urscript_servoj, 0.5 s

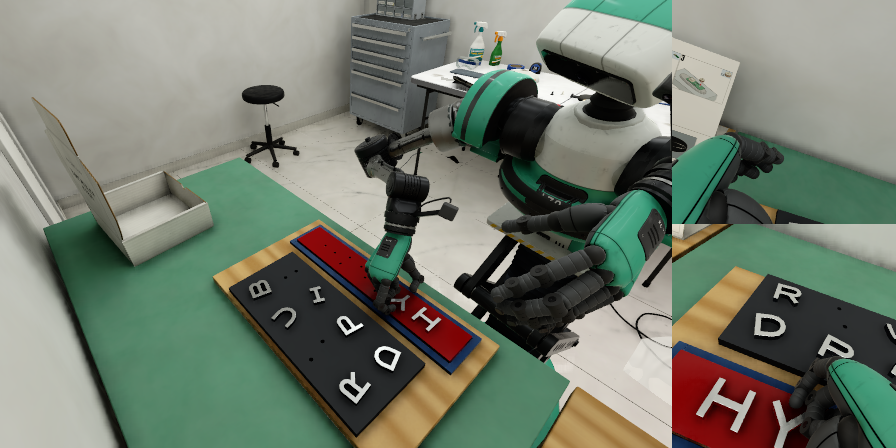R joints 45 51 -44 132 50 -78 66, 424 -74 33, -16 36 -92, 99 9 -14, 30, tips 15 16 107, 16 77 107, 6 44 71, -10 40 62, -21 39 56. L joints 73 52 -33 138 -126 89 -63, 471 92 305, 40 -71 -58, -86 -51 4, 96, tips 15 12 123, 21 -106 124, 4 -106 125, -13 -107 122, -28 -104 102. Torso joints 217. Camera 786 207 573, -46 -64 -62, -81 59 -1
servoj([0.7796, 0.8868, -0.7602, 2.3039, 0.8755, -1.3619, 1.1468]) # right
rq_move(176) # right
set_thumb([0.015, 0.016, 0.107]) # right
set_index([0.016, 0.077, 0.107]) # right
set_middle([0.006, 0.044, 0.071]) # right
set_ring([-0.010, 0.040, 0.062]) # right
set_little([-0.021, 0.039, 0.056]) # right
servoj([1.2827, 0.9155, -0.5815, 2.4005, -2.1929, 1.5493, -1.1063]) # left
rq_move(0) # left
set_thumb([0.015, 0.012, 0.123]) # left
set_index([0.021, -0.106, 0.124]) # left
set_middle([0.004, -0.106, 0.125]) # left
set_ring([-0.013, -0.107, 0.122]) # left
set_little([-0.028, -0.104, 0.102]) # left
set_torso([0.217])

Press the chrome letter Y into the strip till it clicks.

servoj([0.8077, 0.8690, -0.7501, 2.2893, 0.8719, -1.3650, 1.1353]) # right
rq_move(174) # right
set_thumb([0.015, 0.015, 0.107]) # right
set_middle([0.006, 0.043, 0.074]) # right
set_ring([-0.010, 0.040, 0.066]) # right
set_little([-0.021, 0.039, 0.059]) # right
